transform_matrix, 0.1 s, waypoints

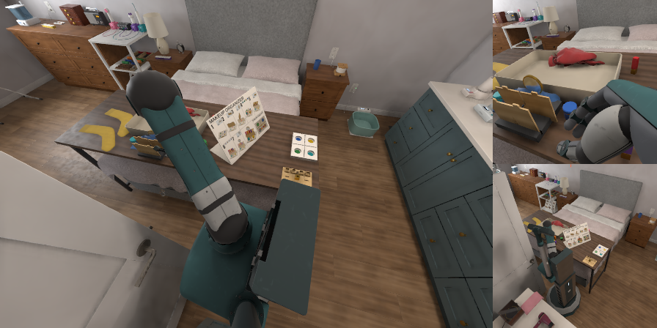R 531 -261 978, 70 19 -69, 19 -98 -9, 16, tips 15 31 124, 21 62 125, 4 62 125. Base. Head -70 55. Camera -35 105 1648, 20 -54 -82, -94 -34 0
matrix: 0.691 0.187 0.698 0.531 0.068 -0.979 0.195 -0.261 0.719 -0.087 -0.689 0.978; gripper: 0.016; thumb: 0.015 0.031 0.124; index: 0.021 0.062 0.125; middle: 0.004 0.062 0.125
base: 0.000 0.000 0.000
head: -1.221 0.958

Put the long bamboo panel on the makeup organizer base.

matrix: 0.691 0.186 0.698 0.531 0.071 -0.979 0.191 -0.262 0.719 -0.082 -0.690 0.978; index: 0.021 0.063 0.126
base: 0.011 0.000 -0.009
head: -1.204 0.964
